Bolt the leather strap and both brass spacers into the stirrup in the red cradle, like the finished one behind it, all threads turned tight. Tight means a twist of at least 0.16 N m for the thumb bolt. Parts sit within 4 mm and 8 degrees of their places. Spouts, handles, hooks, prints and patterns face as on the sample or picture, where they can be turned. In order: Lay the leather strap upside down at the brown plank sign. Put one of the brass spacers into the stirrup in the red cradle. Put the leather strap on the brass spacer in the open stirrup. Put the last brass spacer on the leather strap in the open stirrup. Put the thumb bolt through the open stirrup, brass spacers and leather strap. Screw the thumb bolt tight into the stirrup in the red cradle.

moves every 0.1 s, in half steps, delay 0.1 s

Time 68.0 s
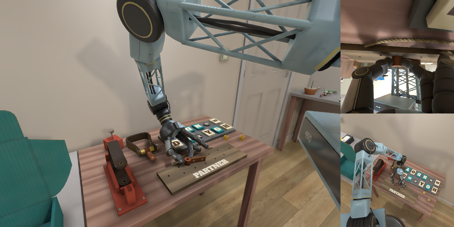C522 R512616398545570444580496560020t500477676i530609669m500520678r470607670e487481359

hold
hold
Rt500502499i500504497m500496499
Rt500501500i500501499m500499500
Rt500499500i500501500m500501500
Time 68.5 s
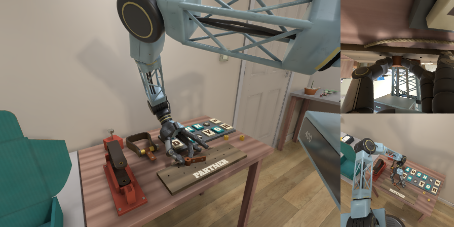C522 R512616398545570445580496560020t500476676i530609669m500520678r470607670e487481359

hold
Rt500499500m500501500
R501500498501498498500t500498500i500501500m500501500
Rt500496500i500498502m500504500
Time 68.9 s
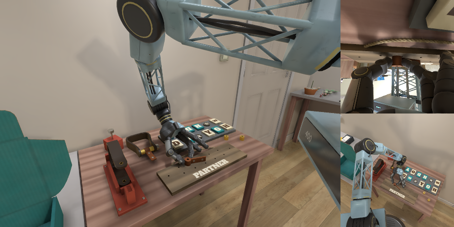C522 R512616398545570445580496560023t500475676i530609669m500521678r470607670e487481359

R500498500t500494500i500506496m500507500r500507495
R498490506500502500500i500509493r500512491
R495480511499502502500i500513490r500514490
R492462519r500511492
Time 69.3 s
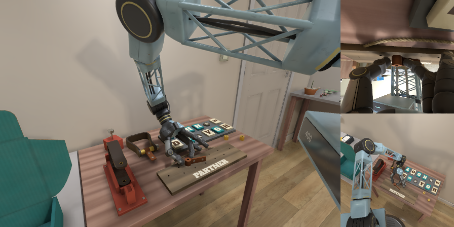C522 R512615399545570445580495560034t500470676i530614666m500527678r470615665e487480359

R493450527502500501500i500509493r500507495
R518454540507500505500e513464502
R551468549513498509500r500501499e520456507
R582484554518496513500i500502498e526454516
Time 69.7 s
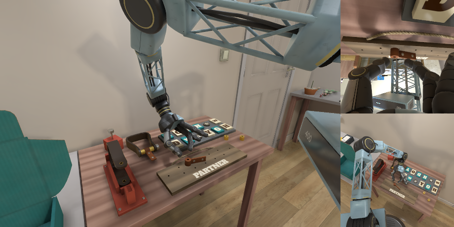C522 R513606405544573447580495560036t500469676i530622659m500528678r470623659e490474360

R594494554520496514500i500502498r500502498e530454519
R601502552521496515500e533458526
R601504552521496515500i500503497e538458529
R601502552523496516500r500503497e543456533
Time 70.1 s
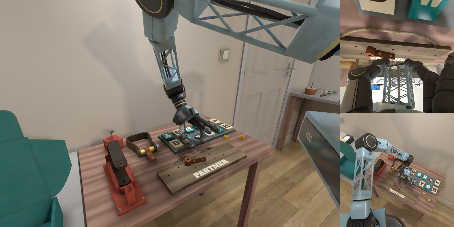C522 R532606416537583458579496561036t500469676i530622660m500528678r470622659e497465366

R601502552521496515500i500504496
R599502553521496515500
R601502552521496515500
R601504552523496516500
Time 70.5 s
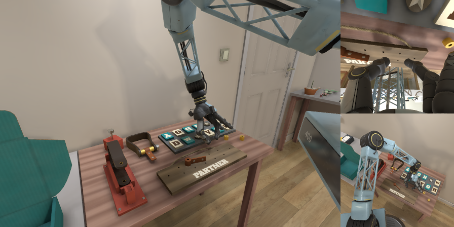C522 R552607427528592471578496562036t500469676i530622659m500528678r470622659e508457375

R601504552523496516500
R599504551521498515500
R597502550521498515500e596462558
R597502550521496515500e588476553
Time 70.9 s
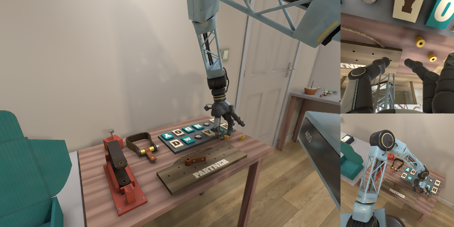C522 R571608438518597485577496564036t500469676i530622659m500528678r470622659e526449387

R597502550521496515500e578488548
R590504547520496514500e584490547
R577504540515498513500
R556502528512498511500
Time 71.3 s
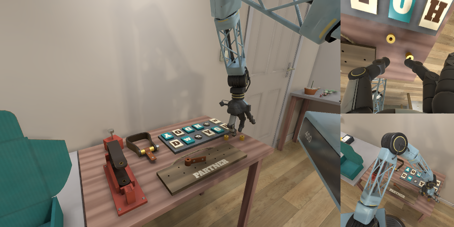C522 R589609448508600498576495565036t500469676i530622659m500528678r470622659e543446397

R536500518508500506500e571480521
R514500508
R505500503502500501500
hold
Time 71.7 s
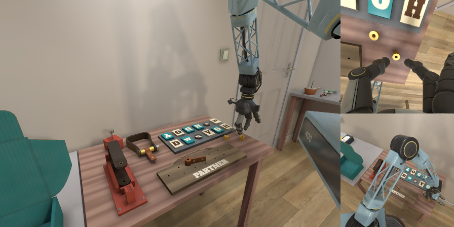C522 R596609451504600502576496565036t500469676i530622659m500528678r470622659e553444400

hold
hold
R501510496t500502500m500499500
R502522494
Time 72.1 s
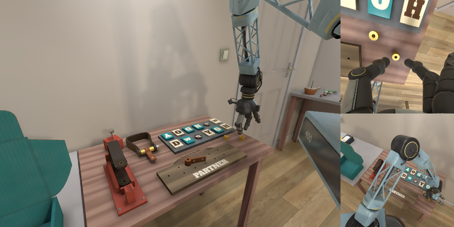C522 R596609451503600503576496565036t500469676i530622659m500528678r470622659e553444400

R503540492
R502550494
R502546494
R501532498
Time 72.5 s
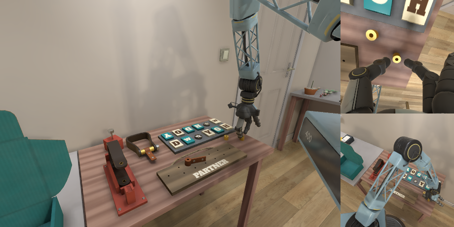C522 R597617450503600502576496565033t500471676i530622659m500528678r470622659e556449405

R498514499
hold
hold
Rt500499500
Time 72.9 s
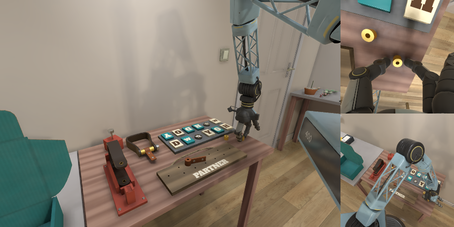C522 R596620450503600503576496565033t500471676i530622659m500528678r470622659e557450406

hold
Rt500504500i500503497m500496500r500502498
Rt500508500m500493500
Rt500511500m500490500
Rt500506500m500494500r500503497
Rm500498500
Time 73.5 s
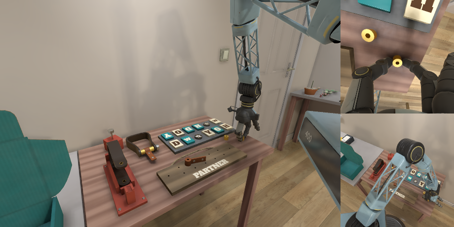C522 R596620450503600503576496565020t500478676i530621660m500521679r470621660e557450406

Rt500503499i500503498m500495498r500503497
Rt500505498i500499501m500491497r500499501
Ri500495504r500496504
R502494501t500506498i500492506m500490497r500494505
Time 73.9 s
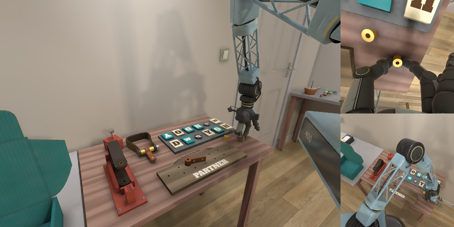C522 R596620450503600503576496565019t500478676i530621661m500520678r470619662e557450406

R502484501i500492506m500491497r500494505
R491470491500492500500t500505498i500492506m500492497r500494504
R473456479500478500500t500504499i500493504m500494498r500498501
R450454460500456500500i500496502r500501499
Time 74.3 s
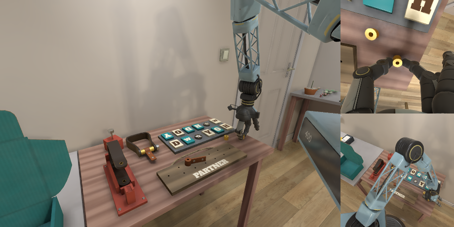C522 R595615448503600503571496570019t500478676i530611668m500520678r470611668e557445402

R427466443500436500500i500499500r500499500
R414480431500424500500i500500499m500493498r500497502
R409484428500420500500t500505498i500499501
R409482428500420500500t500506498i500497502m500492497r500495503
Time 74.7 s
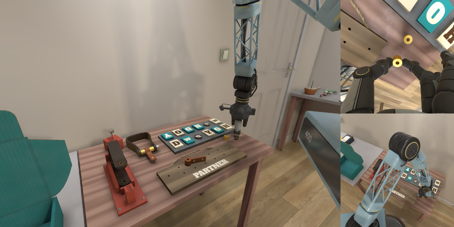C522 R579610436501600505530495595019t500478676i530609668m500520678r470610668e559433394

R409482428498420499500i500496503m500491497r500495503
R409484428498420499500i500494504r500495503
R409484428499420502500i500494503r500494503
R409484428499420502500
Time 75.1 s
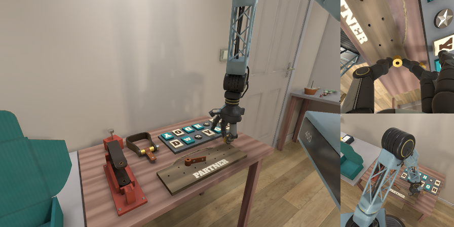C522 R560606421499600505474495596019t500479676i530603672m500520678r470605671e558426386

R411482429499420502500
R407484427498420499500i500499501r500498501
R409484428498420499500
R409484428497420500500
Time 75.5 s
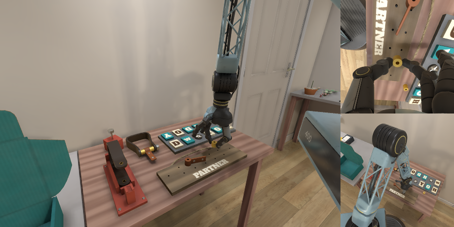C522 R542603407497600504426496568019t500479676i530601673m500520678r470601673e552421378

R409482431499420502500
R409482431499420502500
R409484428500420500500e452488446
R408484430500422500500e452490444
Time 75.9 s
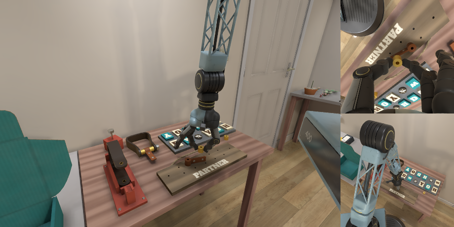C522 R524600392496600501402496518019t500479676i530600674m500520678r470601673e543418368

R408484430500424500500e456492444
R408484430499426502500e460494449
R408488430497430500500e460496452
R404490432500438500500e459502454
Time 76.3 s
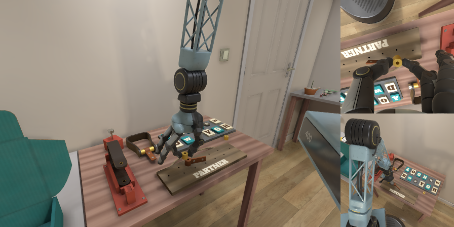C522 R505597378496600499406495466019t500479676i530600674m500520678r470601673e534417356

R405494433500446500500e459506454
R402496435499458502500
R402502438499472502500
R397508444
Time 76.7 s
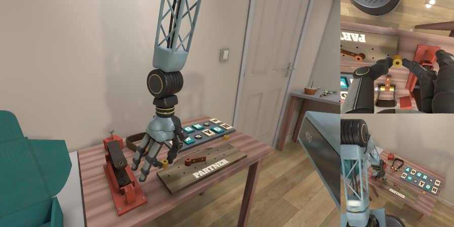C522 R486596365497600497421496439019t500479676i530600674m500520678r470601673e525419347

R394512452500502500500t500504499i500502499m500493498r500501499
R397516461500514500500i500505497m500494498r500505498
R408518471499522502500i500507496r500507496
R428516481499522502500i500506496r500506497
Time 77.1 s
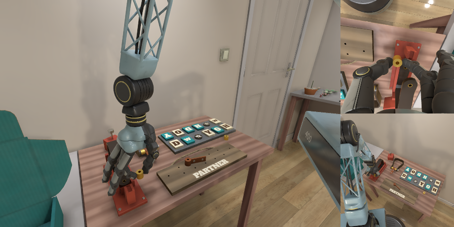C522 R466599357497600498417496444019t500478676i530604672m500520678r470605671e513425338

R449510488499518502500t500505498m500493498
R473506493i500500499m500492497r500501500
R491502499500504503500t500506498i500498501m500491497r500497502
Rt500505498i500496502m500492497r500496502
